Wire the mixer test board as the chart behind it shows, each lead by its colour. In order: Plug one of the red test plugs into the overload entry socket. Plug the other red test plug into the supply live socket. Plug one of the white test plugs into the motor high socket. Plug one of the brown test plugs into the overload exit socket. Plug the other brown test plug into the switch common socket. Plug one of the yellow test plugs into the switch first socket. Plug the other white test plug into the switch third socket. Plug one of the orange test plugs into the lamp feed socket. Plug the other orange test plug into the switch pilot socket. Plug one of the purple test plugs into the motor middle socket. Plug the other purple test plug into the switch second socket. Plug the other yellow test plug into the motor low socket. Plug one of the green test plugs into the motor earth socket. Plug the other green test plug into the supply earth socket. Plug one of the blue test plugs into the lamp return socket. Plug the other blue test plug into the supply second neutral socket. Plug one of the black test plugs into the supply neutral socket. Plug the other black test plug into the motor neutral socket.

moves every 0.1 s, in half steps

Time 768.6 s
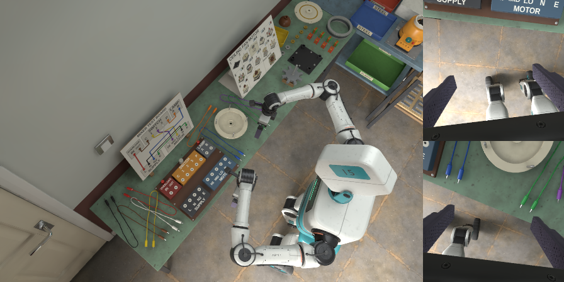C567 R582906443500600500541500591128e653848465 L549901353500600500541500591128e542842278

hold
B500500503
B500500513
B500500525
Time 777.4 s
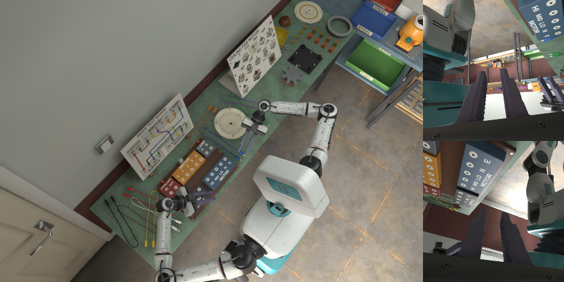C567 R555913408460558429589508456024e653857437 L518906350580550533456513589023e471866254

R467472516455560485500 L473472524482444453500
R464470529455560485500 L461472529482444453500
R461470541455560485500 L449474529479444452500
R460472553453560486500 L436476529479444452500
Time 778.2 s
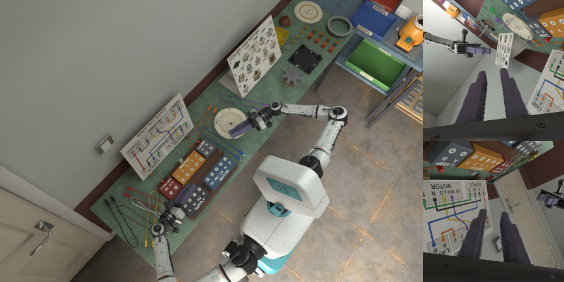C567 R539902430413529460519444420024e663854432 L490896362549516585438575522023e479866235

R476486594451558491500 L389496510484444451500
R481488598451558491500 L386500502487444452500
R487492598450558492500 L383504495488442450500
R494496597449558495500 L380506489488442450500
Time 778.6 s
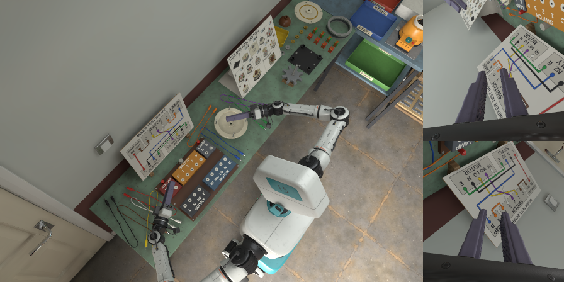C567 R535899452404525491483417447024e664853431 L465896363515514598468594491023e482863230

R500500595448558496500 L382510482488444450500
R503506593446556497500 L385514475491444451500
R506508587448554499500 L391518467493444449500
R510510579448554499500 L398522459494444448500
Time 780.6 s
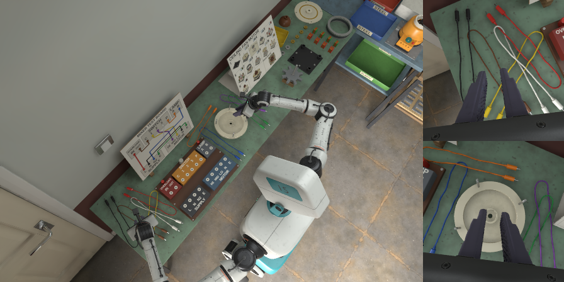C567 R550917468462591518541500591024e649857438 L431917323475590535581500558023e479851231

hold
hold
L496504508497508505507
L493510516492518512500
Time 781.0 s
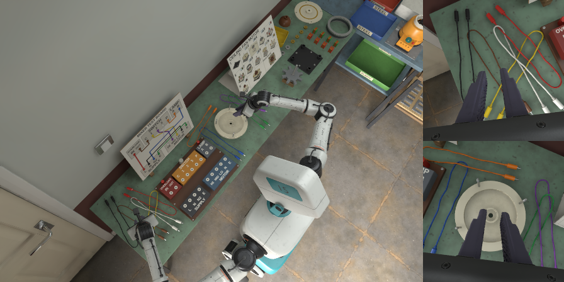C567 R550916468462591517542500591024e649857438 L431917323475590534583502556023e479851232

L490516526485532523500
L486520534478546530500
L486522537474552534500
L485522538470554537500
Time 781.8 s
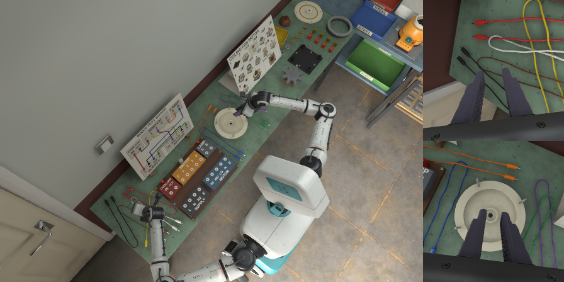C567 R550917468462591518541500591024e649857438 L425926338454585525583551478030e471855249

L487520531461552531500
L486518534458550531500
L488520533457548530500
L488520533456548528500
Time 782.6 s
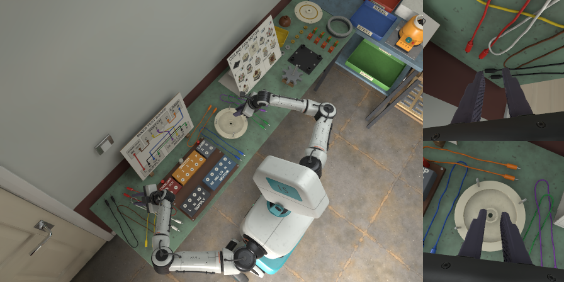C567 R550917468462591518542500591024e649857438 L419935353433573513514529405030e467855275

L488532536449538520500e508506576
L488536533457532517500e512510575
Re502504499 L492534522475520510500
L498526510
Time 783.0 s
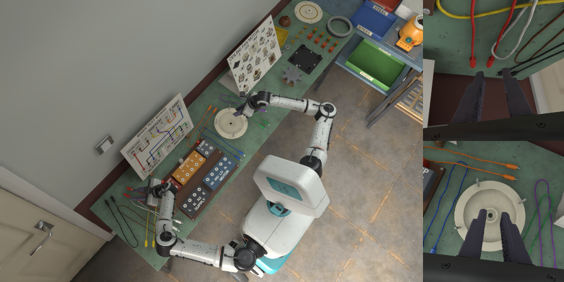C567 R550917468462591518542500591024e649857438 L417943359426567507489499401030e469858290

L500514503
hold
hold
hold
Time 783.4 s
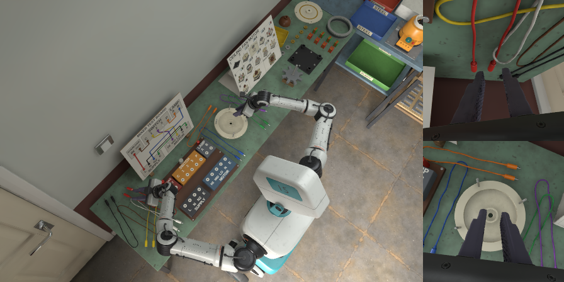C567 R550917468462591517541500591024e649858438 L417944360426567508489499401030e469859291

L487502503500506500493
L475506504500514500500
L470510504502524499500
L470512504502532499500
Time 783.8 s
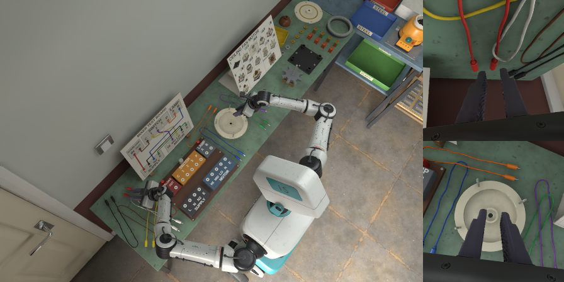C567 R550917468462591517541500591024e649858438 L412946361428567518476500403023e469859288

L473516504502536499500
L475522504503534500500
L480532504501522502500
L483536501
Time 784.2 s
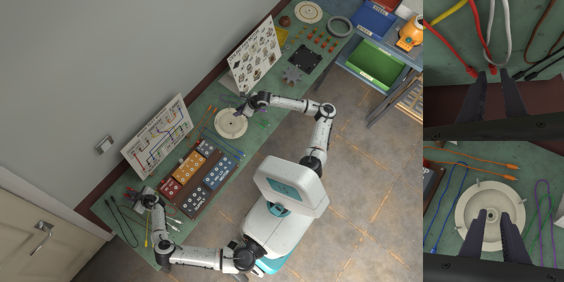C567 R550917468462591518541500591024e649858438 L406952361433567532457500410023e468861281

L491526505
L496512501
L500506500
hold
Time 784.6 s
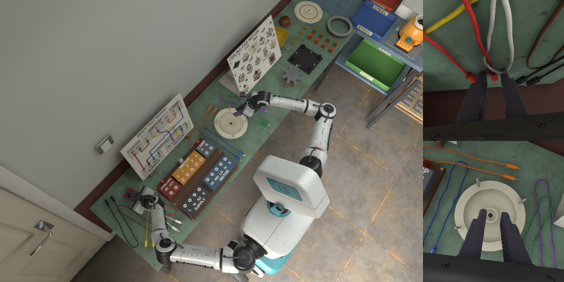C567 R550917468462591518541500591024e649857438 L405954362433566532457500410023e469864283

hold
L499504498500500500477
hold
hold
hold
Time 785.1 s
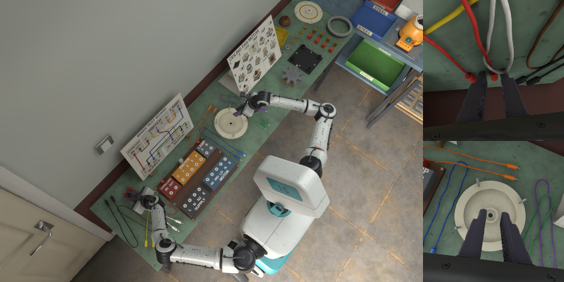C567 R550917468462591518541500591024e649858438 L405954362432566533457500410023e469864283

hold
L500504500
hold
hold
L501494502500500497500
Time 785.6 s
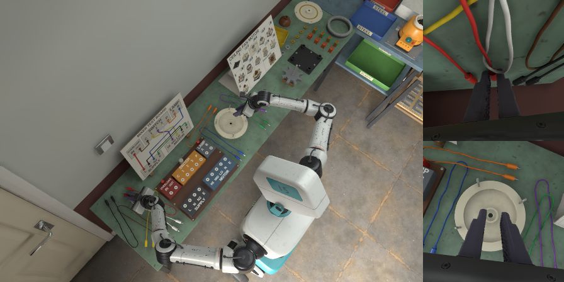C567 R550917468462591517541500591024e649858438 L405954362432566532457500410011e469864283

L504482502503498495500
L507452499518490481500
L513426500532482466500e490444449
L518412501539476453500e492436445
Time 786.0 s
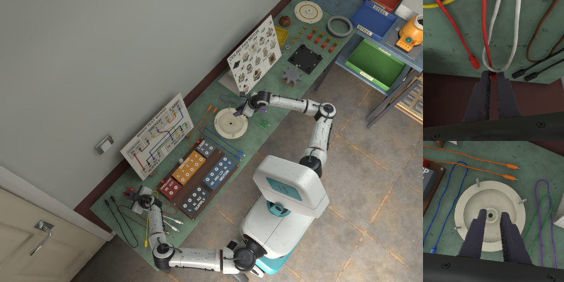C567 R550917468462591517541500591024e649857438 L407945362440571537465517408011e467856276

L527414501541472446500e498442443
L541424503540470442500
L554436503536468440500
L567456503532466438500
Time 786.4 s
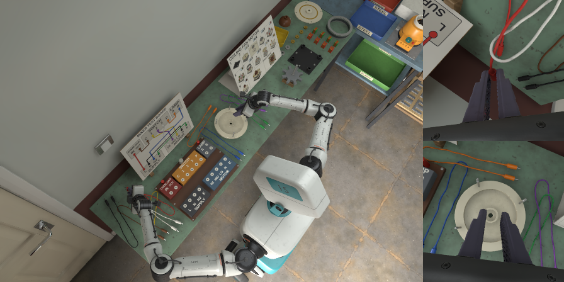C567 R550917468462591517541500591024e649857438 L416928362463580548501552414011e467847265

L574470502528466436500
L578486501524466434500
L581494502518466434500
L584500502514466432500
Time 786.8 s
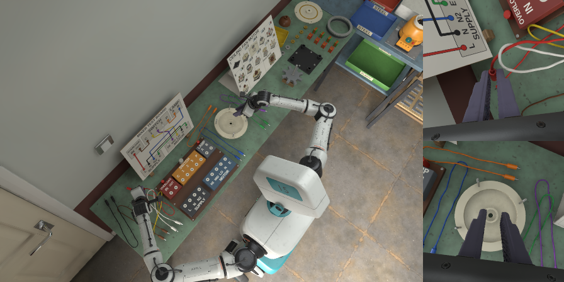C567 R550917468462591517541500591024e649857438 L432924362489582556549554431011e468848257

L587500502509466431500e503510487
L591500501505468429500e502508490
L594500501502470432500e502508490
L591504501498474440500
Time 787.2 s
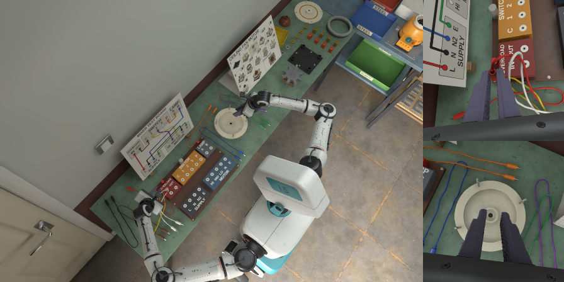C567 R550917468462591517541500591024e649857438 L452924362516578560585521451011e469850255

L582508500495480453500
L555512502496488473500
L528514500
hold
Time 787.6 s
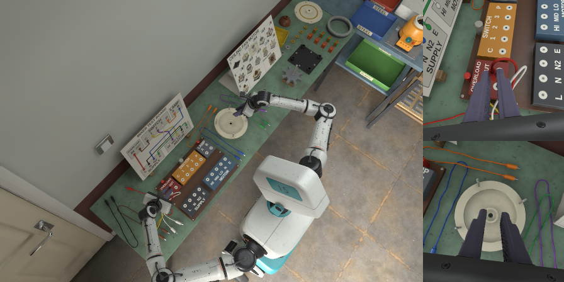C567 R550917468462591517541500591024e649858438 L464926362527575560591499460011e469852254

L503504500
hold
L500500500
hold
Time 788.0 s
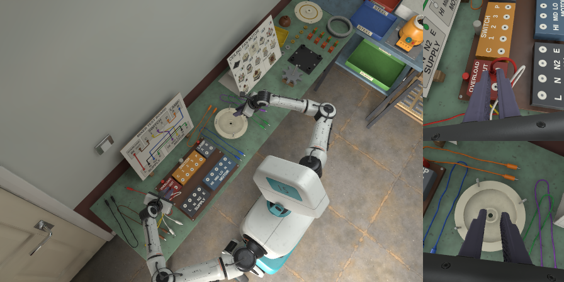C567 R550917468462591517541500591024e649858438 L465926362528575560591499459011e469853254

hold
hold
hold
hold
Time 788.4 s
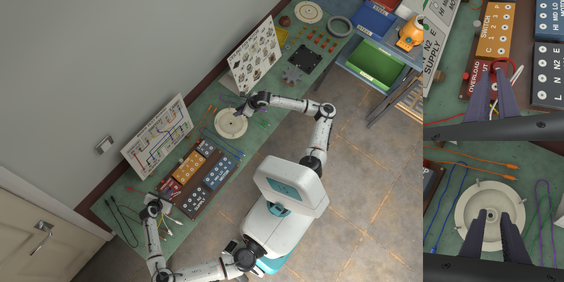C567 R550917468462591517541500591024e649858438 L465926362528575560591499459011e469852254

L498512501
L498528501
L498540501501500502500
L496544501
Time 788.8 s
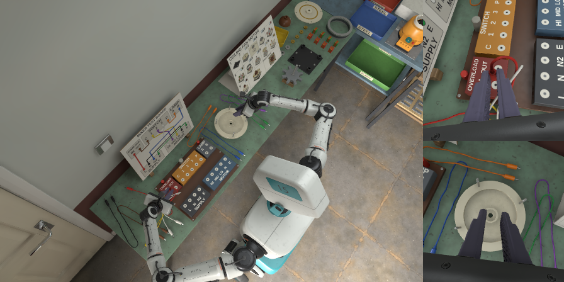C567 R550917468462591517541500591024e649858438 L465932363527575561591500459011e469855255

L497538500
L500528500
L500520500e499504506
L500514500500502500500e499502506
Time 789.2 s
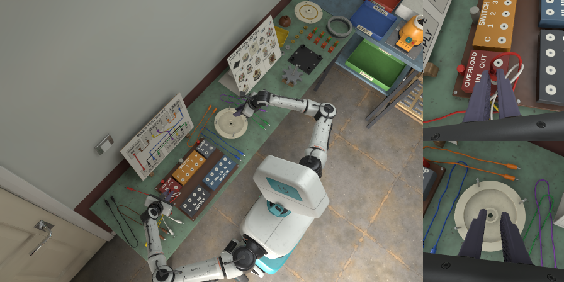C567 R550917468462591518541500591024e649857438 L464938363527575561591500459011e469858256

L500512500e499504506
L500512500e500502503
Le500502503
hold
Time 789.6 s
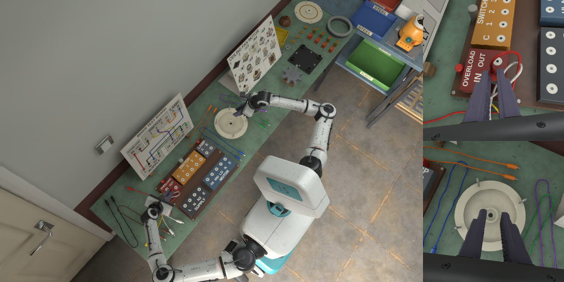C567 R550917468462591517541500591024e649857438 L464940363528574561591500458011e469859257

hold
hold
hold
L500516497
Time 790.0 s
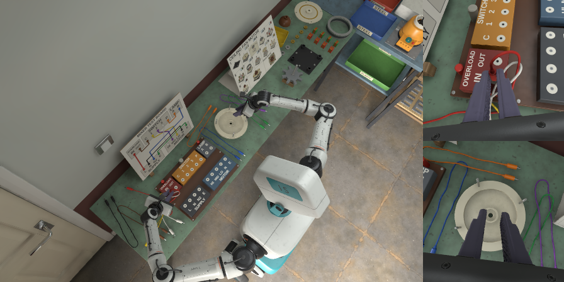C567 R550917468462591518541500591024e649857438 L464940363528574561591500458011e469859257

L503526495496500501500
L505534491493500501500
L508542488490500500500
L510542487
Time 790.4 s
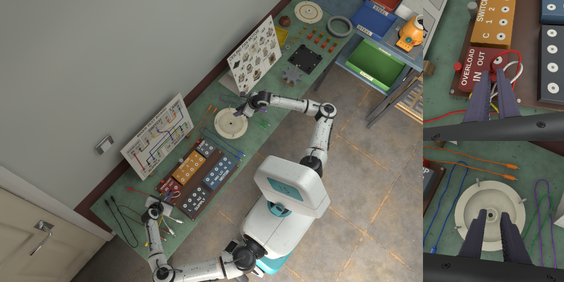C567 R551916468462591518541500591024e649857438 L465942363527575561591500459011e469860258

L508534488
L504516492494502499500
L499500498499502498500
L497498500500502500500
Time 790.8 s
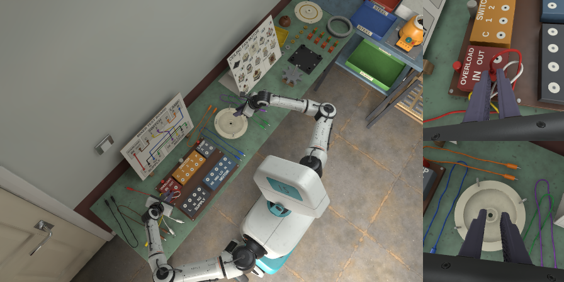C567 R550917468462591517541500591024e649857438 L465943363527575561591500459011e469860258

hold
hold
hold
L497496500500500500512
hold
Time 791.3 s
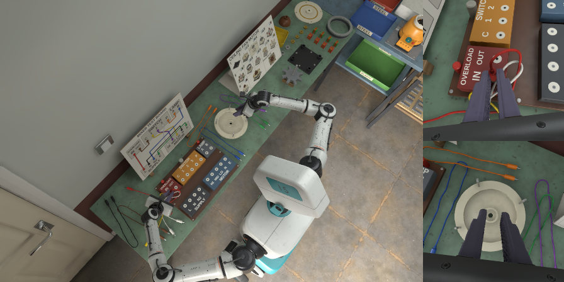C567 R550917468462591517541500591024e649857438 L465943363528575561591500458011e469861258

hold
hold
L502500499
L498494494
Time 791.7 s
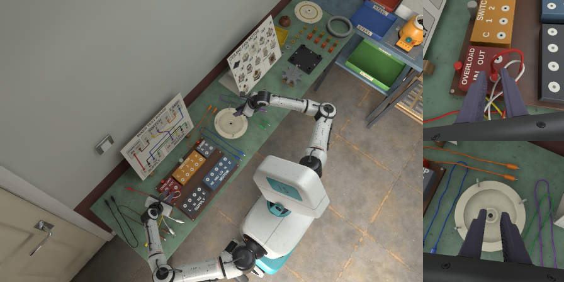C567 R550917468462591517541500591024e649857438 L464942363528575561591500458023e469860257

L493482485
L482456465
L471438449500500503500e509466451
L454438452501506517500e510466456
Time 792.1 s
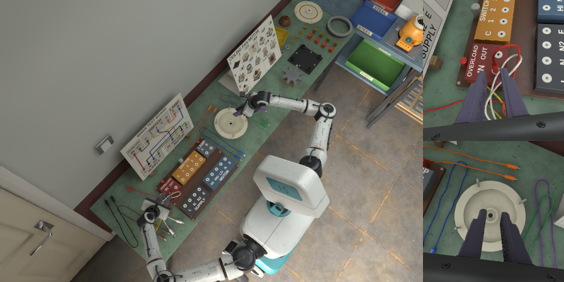C567 R550917468462591517541500591024e649857438 L460933356526575561591501459023e470856250

L442452467501514533500e509474470
L442474488498522548500e502478490
L444496504497528559500e495476509
L449508516493530565500e494480518
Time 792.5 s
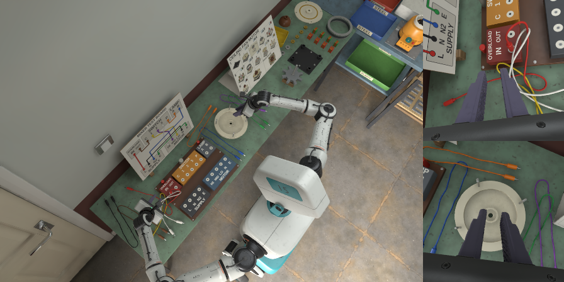C567 R550917468462591518542500591024e649857438 L448927352509581558578530445023e471850247

L454512519489532566500
L458516521483532565500
L459516523480532565500
L462516523476532563500
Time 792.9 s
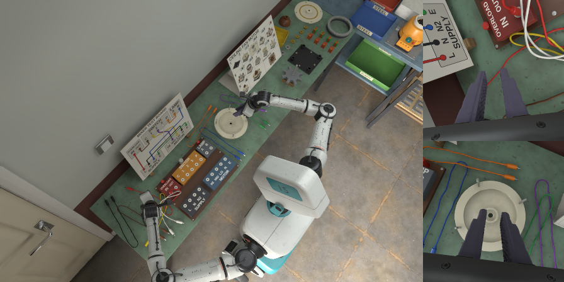C567 R550917468462591518541500591024e649857438 L438930357481585550540553425023e469848255

L461516521471532559500
L459518520467532558500
L458518521463530556500e492498579
L459520523459528554500e495500586
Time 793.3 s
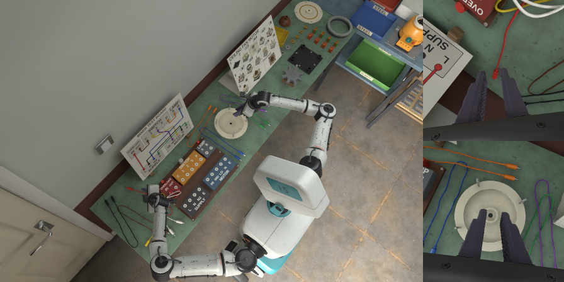C567 R550917468462591518542500591024e649858438 L430934361455581537498540409023e467847269

L456522522457528552500e500508592
L458532521455526546500e506516593
L462534520459520538500e512538578
L476532514476510522500e509542546
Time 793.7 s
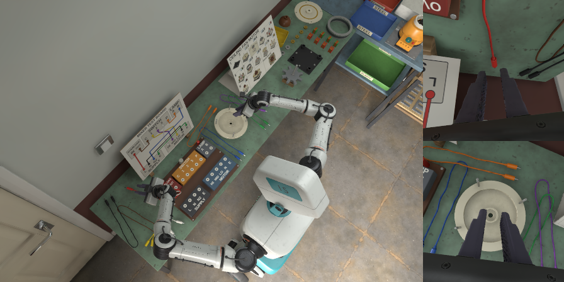C567 R550917468462591517541500591024e649857438 L421940367433571523471504404023e468851288

L489526506
L497514500
L499502498500500500500
hold
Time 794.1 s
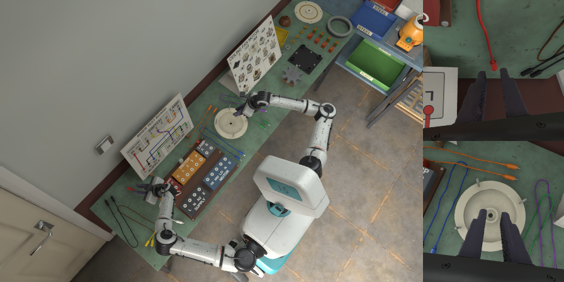C567 R550917468462591518541500591024e649858438 L419944367431569522470500405023e469855291

hold
L485504504
L469510510
L459526515
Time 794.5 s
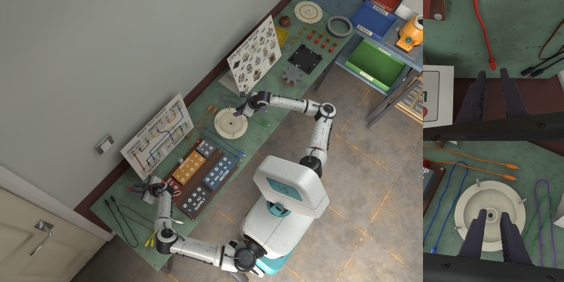C567 R550917468462591518541500591024e649858438 L415945369431570521470500405023e469856292

L456538515
L466540509503498500500
L483534504
L494524502500500500500
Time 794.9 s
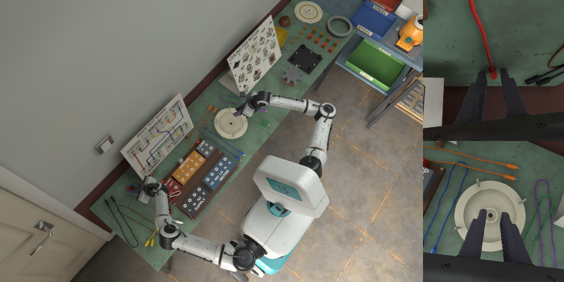C567 R550917468462591518541500591024e649858438 L409954371431570521471501404023e471863297

L498512501
hold
L500504500
L500504500500500500477
hold
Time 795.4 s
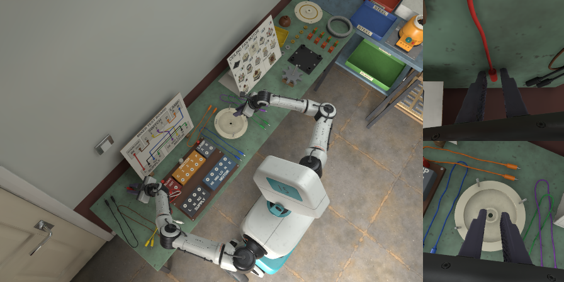C567 R550917468462591518541500591024e649858438 L409954371431569521471500404023e472864298

hold
hold
hold
hold
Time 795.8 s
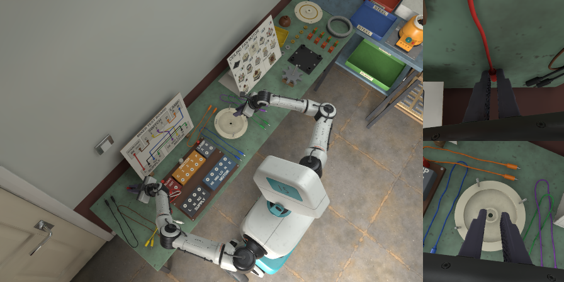C567 R550917468462591518541500591024e649858438 L409954371431569521471500404011e472864298

L500496497502500499500
L500484490505500496500
L497454477514492492500
L495428465527484486500
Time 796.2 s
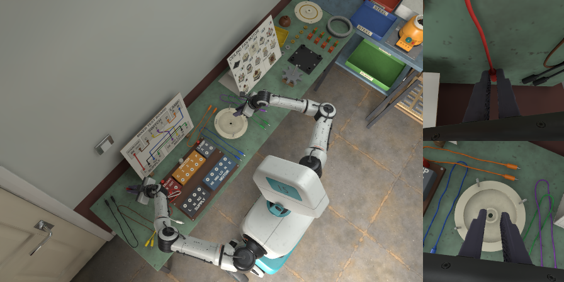C567 R550917468462591517541500591024e649858438 L408950368433570523473506404011e470860292

L495410455538476477500e479440401
L495400450546472471500
L505396449549468465500
L517400451550464460500
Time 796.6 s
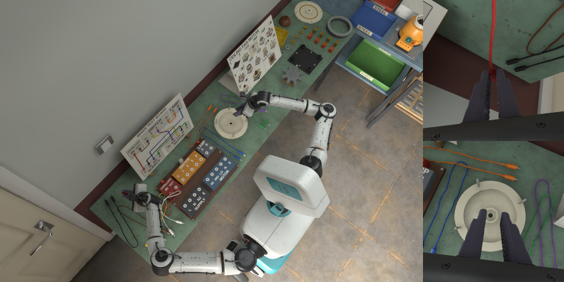C567 R550917468462591517541500591024e649857438 L408928358442574534498540408011e467849268

L543414458550462457500
L571434463547462457500
L591462476545462454500
L602484487542462450500
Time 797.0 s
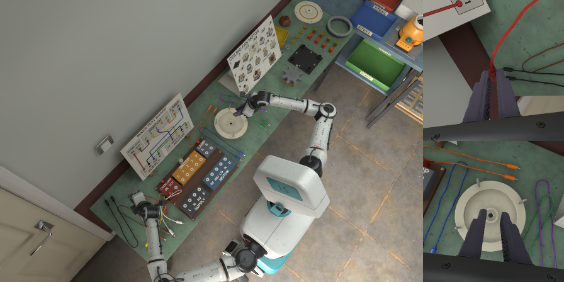C567 R550917468462591517541500591024e649857438 L422914350455576546539563433011e471846247

L610496493538462449500
L613500494536462445500
L613502494534462444500
L616502494533464442500
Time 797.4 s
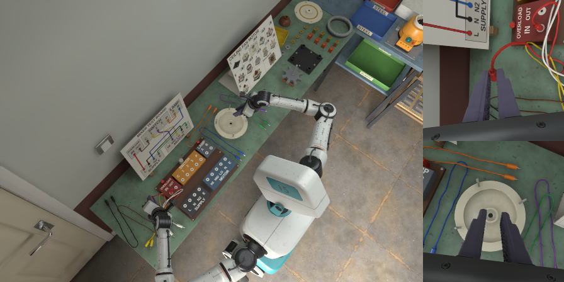C567 R550917468462591517541500591024e649857438 L446913348471577557578554468011e476849236

L621502494529464441500
L624504495523464440500
L620514496520468442500
L609530495517472448500
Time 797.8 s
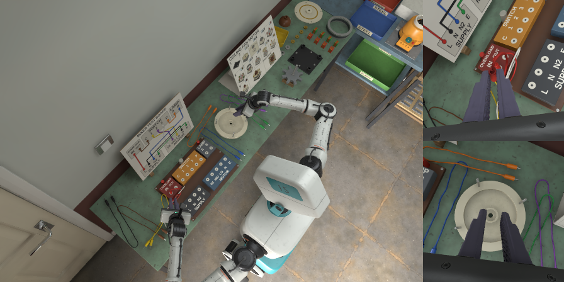C567 R550917468462591517541500591024e649857438 L472914346487574566598518499011e481851228

L576550495510480464500
L540562499505490481500e493510508
L516550500
L503528500
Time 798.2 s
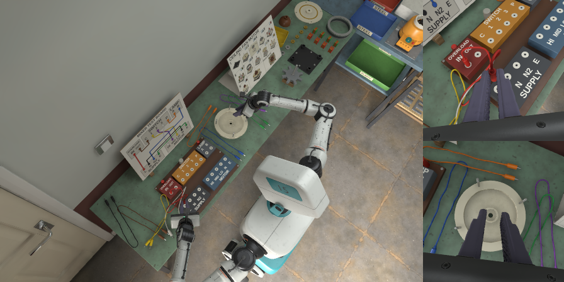C567 R550917468462591517541500591024e649858438 L483925346494572569600500509011e481853228

L502514499
L500504500500500500500
hold
hold
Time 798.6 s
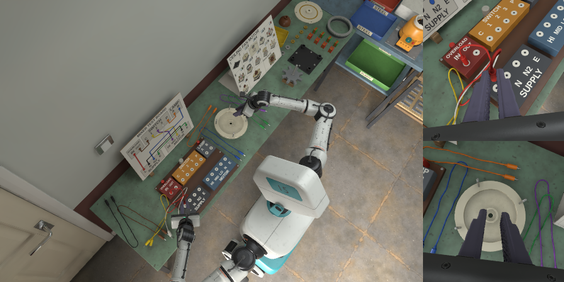C567 R550917468462591517541500591024e649858438 L484927346494572569600499509011e481854228

hold
L500512500
L500526500
L501538502503498500500
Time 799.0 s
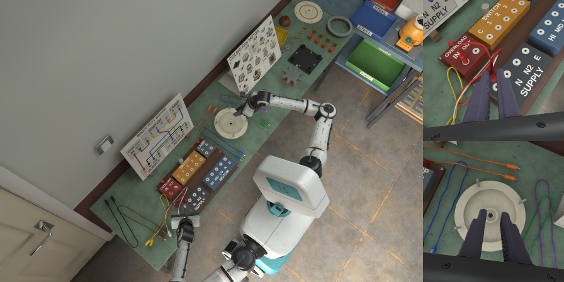C567 R550917468462591517541500591024e649858438 L483929346494572569600500509011e481854229

L501544502
L500538500
L500528500
L500518500
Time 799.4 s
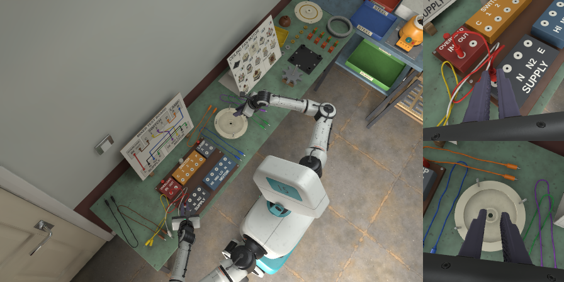C567 R550917468462591517541500591024e649858438 L484938346493571570599500510011e480858231

L500514500
L500512500
L500510500
L500508500
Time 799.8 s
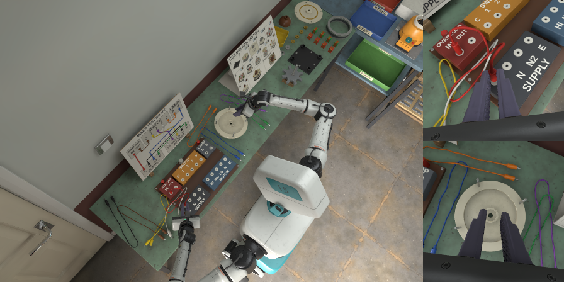C567 R550917468462591518541500591024e649858438 L484940346493571570599500510011e480859232

hold
hold
L500514497497500500500
L501524494494500499500
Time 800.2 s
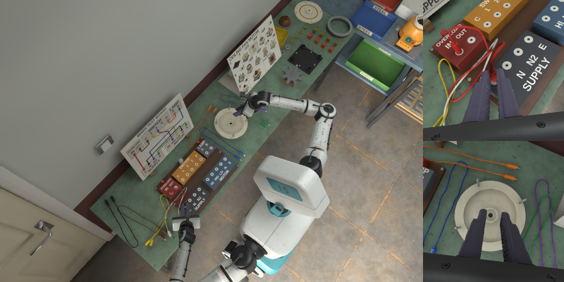C567 R550917468462591518541500591024e649858438 L484941346493571570600500510011e480859232

L502532493492500496500
L504536489489498496500
L503536487
L502530490
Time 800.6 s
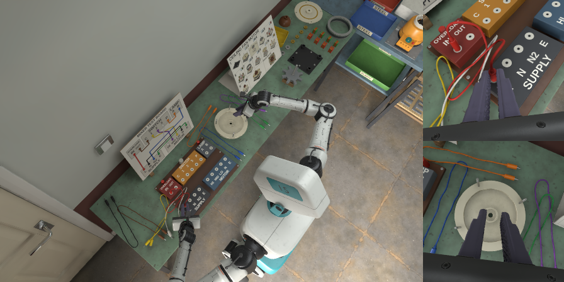C567 R550917468462591518541500591024e649857438 L484943346493572569599500510011e479860233

L501512494496500498500
L500500500500500500500
L498498501
L498498501501500502500
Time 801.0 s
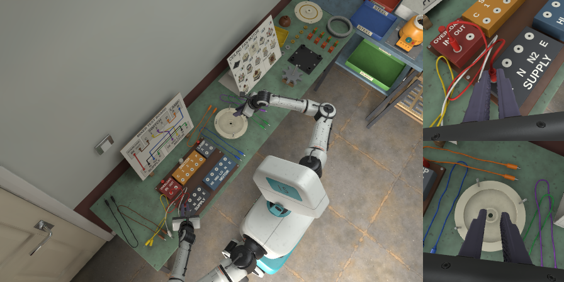C567 R550917468462591517541500591024e649858438 L484943346493572569599500510011e479860232

hold
hold
hold
hold
L498498501502500499512
